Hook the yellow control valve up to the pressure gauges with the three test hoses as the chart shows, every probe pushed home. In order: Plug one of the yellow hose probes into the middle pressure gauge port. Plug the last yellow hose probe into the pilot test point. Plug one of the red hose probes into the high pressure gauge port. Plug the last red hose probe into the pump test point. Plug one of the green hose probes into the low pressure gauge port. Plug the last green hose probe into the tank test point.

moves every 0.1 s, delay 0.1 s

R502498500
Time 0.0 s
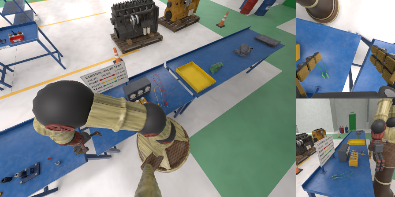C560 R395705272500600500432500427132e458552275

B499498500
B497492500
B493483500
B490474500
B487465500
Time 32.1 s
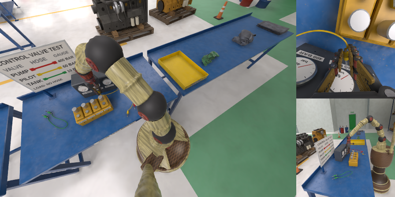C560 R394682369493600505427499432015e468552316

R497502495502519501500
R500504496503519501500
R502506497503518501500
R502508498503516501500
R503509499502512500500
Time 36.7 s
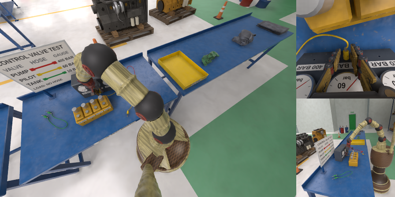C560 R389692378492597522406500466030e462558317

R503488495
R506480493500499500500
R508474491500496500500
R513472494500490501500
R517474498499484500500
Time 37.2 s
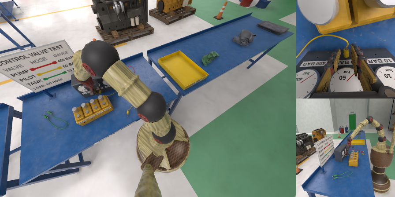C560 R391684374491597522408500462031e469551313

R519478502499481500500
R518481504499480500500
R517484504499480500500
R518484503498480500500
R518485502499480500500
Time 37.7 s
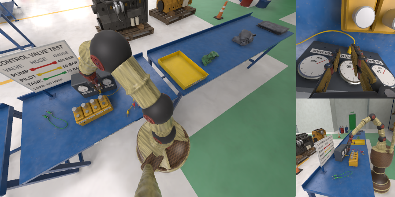C560 R400674375484597517426499433031e479545311

R519486500499480500500
R519489498499480499500
R520491496499480499500
R520494494500480500500
R520496493500480500500
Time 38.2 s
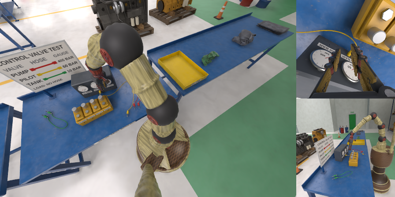C560 R408669375480598509451498413031e485542310

R520498490500480500500
R520500489499480499500
R520502487499480499500
R519502487500479500500
R518502486500479500500
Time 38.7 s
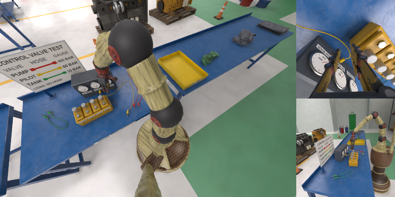C560 R418670369478598501488498401031e492539308

R519502485500480500500
R518503485500480499500
R517503485500480500500
R517502485500480500500
R517502484500480500500
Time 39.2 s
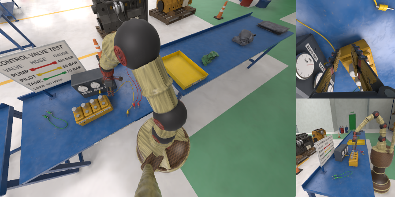C560 R426671362479598494521499402031e495538306

R517502484500480499500
R517502484500480499500
R517502484500480500500
R517503484500480500500
R517503484500480500500
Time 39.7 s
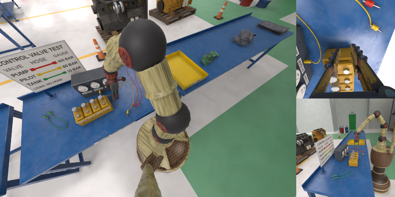C560 R435673353483598488557499418031e499537302

R517503484500480500500
R517503484500480500500
R517503484500480500500
R517504483500480499500
R517504484500480499500
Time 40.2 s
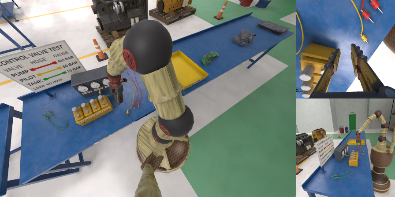C560 R442676346488598483580500440031e501536300

R516503484500480500500
R517503484500480500500
R517503484500480500500
R517504484500480500500
R515506485500481500500
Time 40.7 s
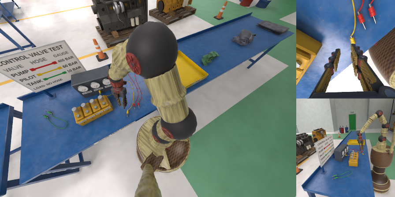C560 R450678337495598481596499473031e503536297

R514509485500483500500
R511511490500488500500
R508512494500493500500
R504510498500497500500
R502506499
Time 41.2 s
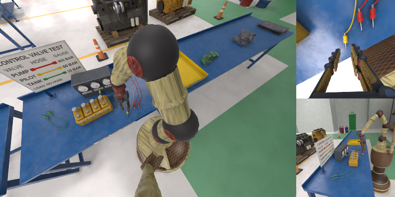C560 R455684332500598481600499498031e503537296

hold
hold
hold
hold
R501502502500499500500
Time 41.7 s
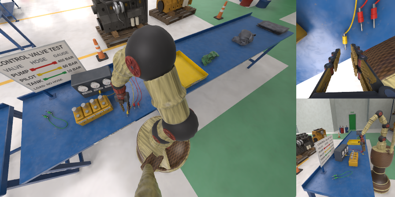C560 R456685331500598481600499499031e502537297

R501507505
R501514507
R501520509
R501523507
R501523505
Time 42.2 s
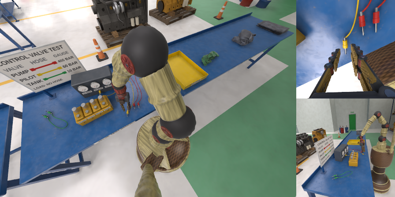C560 R455692334501598480600499500031e497541304

R501519502
R502514500
R501508500
R501505500500501501500
R501502501500506501500
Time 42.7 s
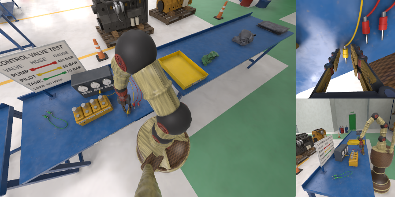C560 R456701335501598481600499500031e493544308

R502501502500512500500
R502501502500516500500
R502501502500517500500
R502501502500516500500
R502501501500515500500
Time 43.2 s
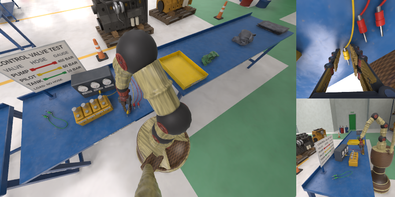C560 R455701336497598481598499480030e494544309

R502501501500510500500
hold
hold
R501500499500500501470
hold
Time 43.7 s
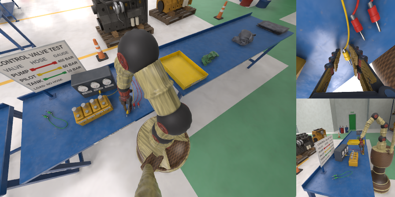C560 R456702337494598482594499466030e495544309

hold
hold
hold
hold
hold
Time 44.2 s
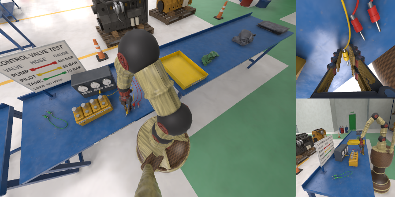C560 R456701337494598482594500466017e495544309

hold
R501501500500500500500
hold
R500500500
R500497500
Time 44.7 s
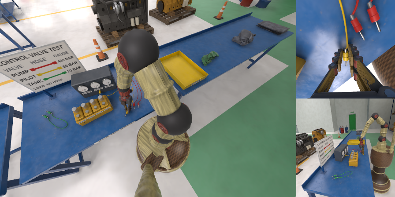C560 R456702337494598482594499466015e495544309

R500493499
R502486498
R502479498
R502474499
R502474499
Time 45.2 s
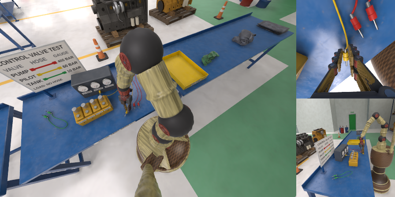C560 R456697336494598482594500466018e498542305

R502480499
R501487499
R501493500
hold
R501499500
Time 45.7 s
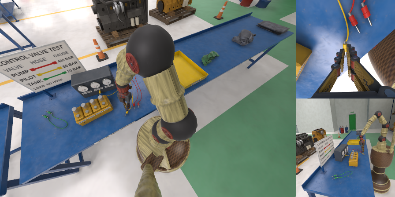C560 R456688336494598482594500466001e502538300

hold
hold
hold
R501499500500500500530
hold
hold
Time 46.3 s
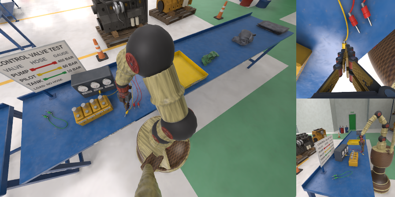C560 R456689336494598482594499466000e502538300

Re495494506
Re495494506
hold
hold
hold
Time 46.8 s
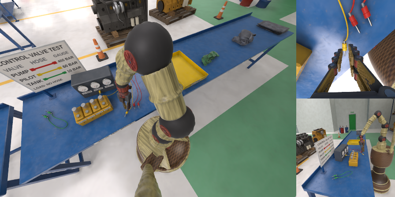C560 R456689336494598482594499466026e501537301

hold
hold
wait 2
R501503500
R500509500500501500500
R499517500
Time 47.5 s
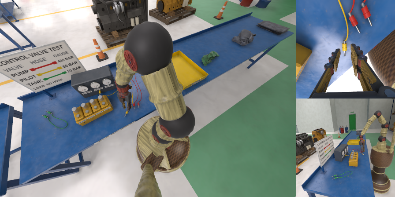C560 R456689336494598482594499466030e501538301

R499522500
R500523499500501501500
R501518500500501501500
R502512500
R502507500500501500500
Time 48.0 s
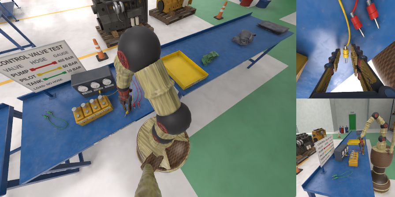C560 R455700336494598481593499464030e495542308

R501504499500508500500
R501504499500514500500
R502504498500511500470
hold
R500503498500501501500
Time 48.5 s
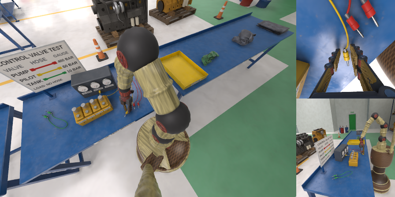C560 R455702337492598483588499453030e494543309

hold
hold
hold
hold
hold
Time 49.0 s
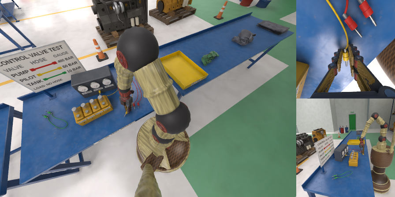C560 R455702337492598483588498452016e494543309

hold
hold
hold
R499500499
R499496499
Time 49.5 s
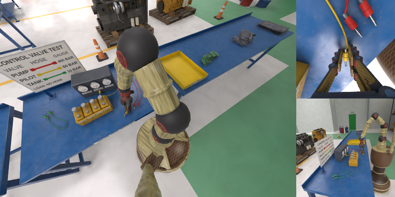C560 R455702337492598483587498452015e494543309

R500487499
R501478498
R502473498
R502474498
R501479499
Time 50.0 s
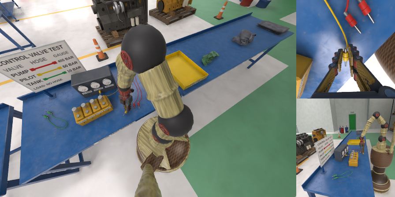C560 R456695336491598483588500452015e499540304

R501486500
R501494500
hold
hold
R501495499
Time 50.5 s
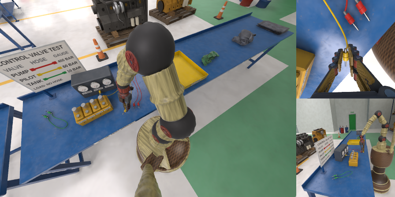C560 R456689336491598483588499452015e502537300

R500491498500502500500
R497488496500508500500
R493488492500513500500
R490490489500517500500
R489493488500519500500
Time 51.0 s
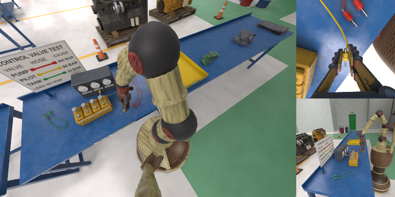C560 R453685333489598484581499441015e505535295

R489495489500520500500
R489497488500520500500
R488497488500520500500
R489498488500520500500
R489498488500520501500
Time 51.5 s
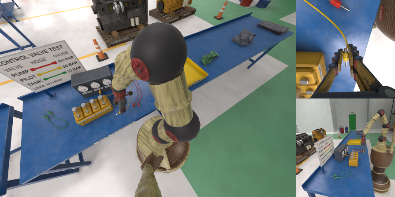C560 R447683328485598489558499418015e506534292

R489499488500520501500
R489499488500520500500
R489499488500520500500
R488498489500520500500
R489498488499520500500
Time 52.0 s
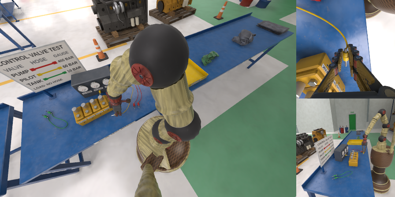C560 R441684322483598496525500403015e505533289

R489498488499520500500
R489498488500520500500
R489499488500520500500
R489499488500520500500
R488500488500520501500
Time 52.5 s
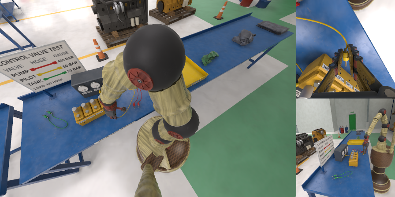C560 R434684316483599502490500401015e503532287

R488501488499520501500
R488502488499520500500
R488502488499520500500
R488503488500520500500
R488504489500520500500
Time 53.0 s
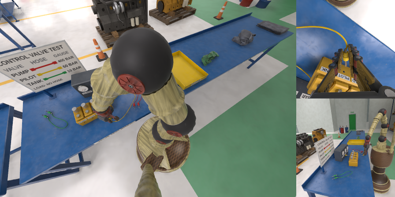C560 R427685310485599507456500410015e498533285

R488504489500521500500
R489504489499521500500
R487504489499520501500
R487505491500519501500
R487507498500516500500
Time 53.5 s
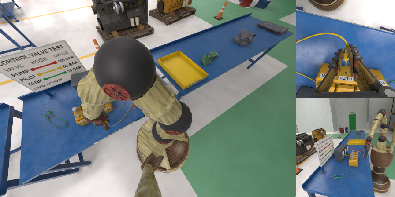C560 R420688304489599512424500435015e488537284

R487507505500511500500
R490505510499506501500
R493502511
R497499508
R499498505
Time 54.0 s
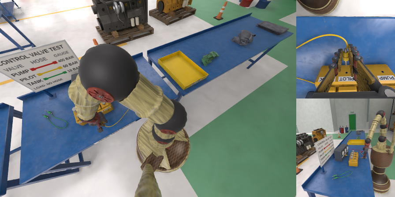C560 R414691306491599513416499446015e483539285

hold
hold
Re491499500
hold
hold
